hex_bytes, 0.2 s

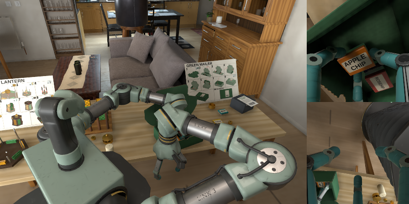R 51 608 463, 0 100 0, -100 0 8, 73, tips 0 -45 146, 38 22 146, -39 22 147. L 123 763 778, -1 100 0, -41 0 91, 49, tips 0 31 146, 29 -17 146, -29 -17 146. Base. Camera 1605, 1 56 83, 100 -1 0

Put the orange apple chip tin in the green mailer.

8008008008008008007BA8008008008008008008008008008047FC885800800800C29800800800800800800800800800800800800
